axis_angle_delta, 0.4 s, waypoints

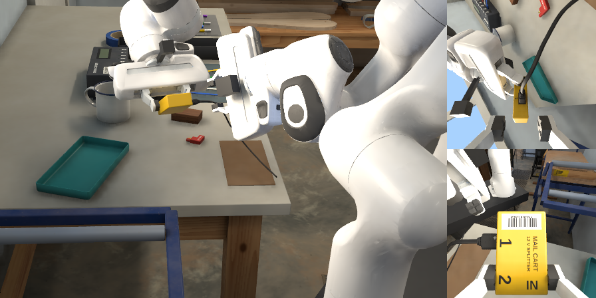R 571 128 154, -73 54 -42, 59 81 0, 50. L 469 117 194, 87 -2 -50, -46 34 -82, 36. Camera -116 1102 684, 44 -77 -47, -86 -52 4

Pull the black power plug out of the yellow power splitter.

right position: 0.0 0.0 0.0; gripper: 4.0
left position: 0.0 0.0 0.0
